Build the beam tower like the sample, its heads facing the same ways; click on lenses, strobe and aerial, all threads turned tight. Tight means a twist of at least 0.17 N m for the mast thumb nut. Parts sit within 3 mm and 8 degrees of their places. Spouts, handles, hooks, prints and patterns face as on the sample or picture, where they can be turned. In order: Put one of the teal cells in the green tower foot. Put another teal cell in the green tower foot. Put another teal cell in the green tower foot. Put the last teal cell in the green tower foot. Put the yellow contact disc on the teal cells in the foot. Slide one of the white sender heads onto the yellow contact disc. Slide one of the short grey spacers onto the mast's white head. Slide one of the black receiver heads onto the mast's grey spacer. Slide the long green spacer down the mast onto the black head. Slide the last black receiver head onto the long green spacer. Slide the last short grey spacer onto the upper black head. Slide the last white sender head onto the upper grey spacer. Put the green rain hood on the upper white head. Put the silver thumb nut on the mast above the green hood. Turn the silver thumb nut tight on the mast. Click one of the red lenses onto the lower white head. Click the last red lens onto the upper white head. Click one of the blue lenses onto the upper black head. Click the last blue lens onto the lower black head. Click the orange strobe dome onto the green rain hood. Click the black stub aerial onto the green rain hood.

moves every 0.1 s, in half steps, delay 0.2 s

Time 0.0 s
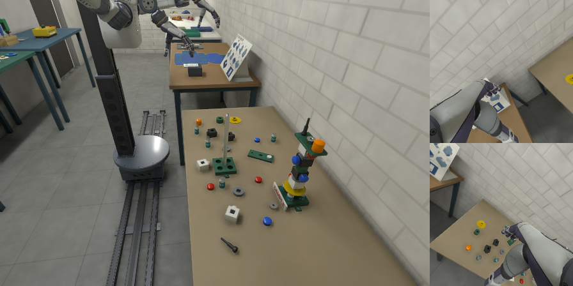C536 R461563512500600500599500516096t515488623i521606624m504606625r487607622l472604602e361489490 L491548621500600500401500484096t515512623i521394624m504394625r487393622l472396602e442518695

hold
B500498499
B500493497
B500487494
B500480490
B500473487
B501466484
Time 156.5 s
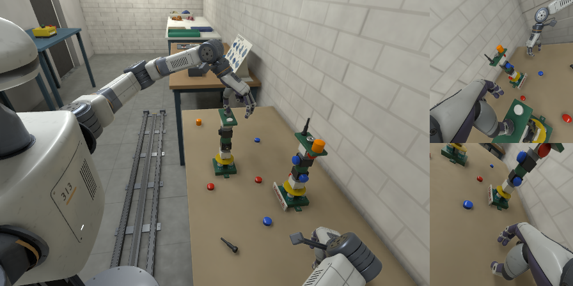C536 R579652330500600500534500594044t515517624i524576625m506576626r490540566l478539560e509600257 L523590429501600498407501536056t511482623i524411625m507410625r490460566l479461559e428572465

Lt499506500
Lt494499500
hold
Lt496497500
hold
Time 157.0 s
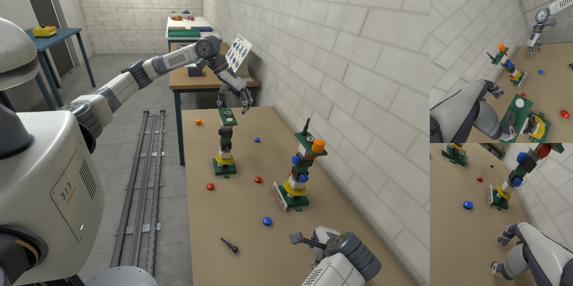C536 R579652330500600500534500594044t515517624i524576625m506576626r490540566l478539560e509600257 L521588432500600498406501535073t519499624i524410625m507410625r490460566l479461559e427572465

L501504499
L504510498
L504516498
L506514500
L516510506
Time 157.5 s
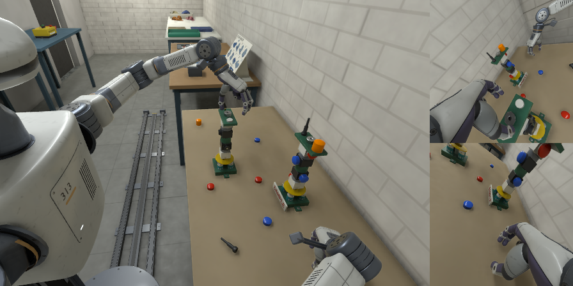C536 R579652330500600500534500594044t515517624i524576625m506576626r490540566l478539560e509600257 L521589431501600498406501535070t515496624i524410625m507410625r490460566l479461559e427573465

L530504511
L537500509
L537500501
L530502487t499495500
L521502473
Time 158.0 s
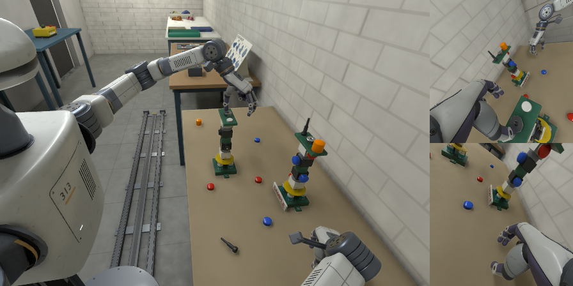C536 R579652330500600500534500594044t515517624i524576625m506576626r490540566l478539560e509600257 L527591433500600497406501535073t515499624i524410625m507410625r490460566l479461559e431573464

L508502467t502494501
L494502465t505495501
L479502473t506497501
L468500485t503500500
L466500502t500502500
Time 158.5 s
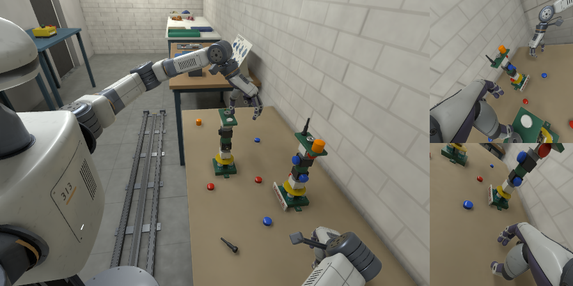C536 R579652330500600500534500594044t515517624i524576625m506576626r490540566l478539560e509600257 L530591426500600498406501535068t514494624i524410625m507410625r490460566l479461559e436572462

L468500514t500506500
L477502528t498509500
L491502537t496509499
L508502536e497494500
L521502530t495504499
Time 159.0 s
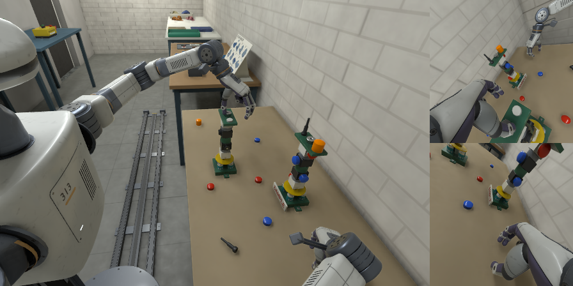C536 R579652330500600500534500594044t515517624i524576625m506576626r490540566l478539560e509600257 L523591428501600498406502535069t518494625i524411625m507410625r490460566l479461559e429573464

L532500515
L535500500t498499500
L530500484t501497500
L521500473t501496501
L505500467t502497501
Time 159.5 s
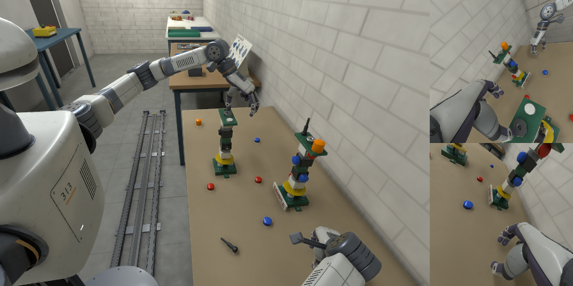C536 R579652330500600500534500594044t515517624i524576625m506576626r490540566l478539560e509600257 L529591433500600497406501535073t513499624i524410625m507410625r490460566l479461559e432572464

L491500465t504497501
L477500471t506498501
L467500483t506501500
L465500500t504502500
L467500516t502504500
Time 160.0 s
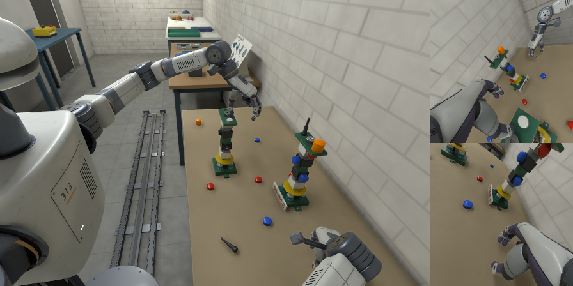C536 R579652330500600500534500594044t515517624i524576625m506576626r490540566l478539560e509600257 L528591425500600498406501535067t515492625i524410625m507410625r490460566l479461559e435572463

L473502530t500506500
L481498536t499505499
L490490526t497504499
L495480512t497501500
L497482500t498499500
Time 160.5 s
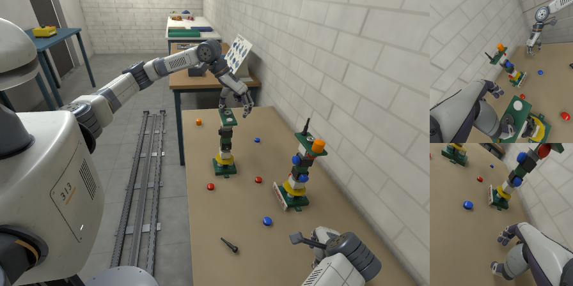C536 R579652330500600500534500594044t515517624i524576625m506576626r490540566l478539560e509600257 L521591431501600498406501535071t518497624i524411625m507410625r490460566l479461559e427573465

L499492499
hold
hold
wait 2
L483504507503486500500t500487500i499513500m500512500
L470510513504470501500
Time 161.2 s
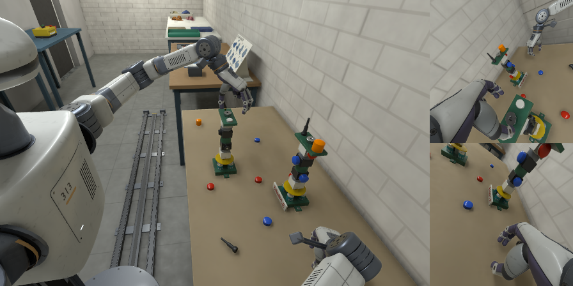C536 R579652330500600500534500594044t515517624i524576625m506576626r490540566l478539560e509600257 L521588431501600498406501535071t515496624i524410625m507410625r490460566l479461559e427573465

L474508511503460500500t500488500i500513500m500512500
L490502505500458500500t500491500i500505500
L500500500500456500500t500498500i500504500m500505500e501490499
L501500499501454501500t500498500i500504500m500505500
L500500500501456501500t500501500i500500501m500501500
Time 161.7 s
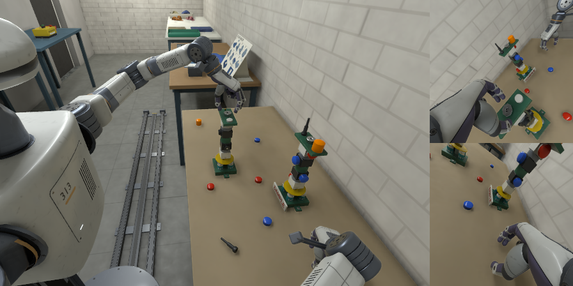C536 R578652330500600500534500594044t515517624i524576625m506576626r490540566l478539560e509600257 L516589434501600499401501511043t515482624i524425625m507424625r490460566l479461559e422573466

L500500500500456500500t500494499i500502500m499502499
L500500500500456500500t500497500i500501500m500501500
L500502500500456500500t500493499i500505499m500505499r500500499
L500512500500458500500t500501500i500501500m500499500r499500500
L501520499500464500500t500494499i500504499m500503499r500500499l500500499
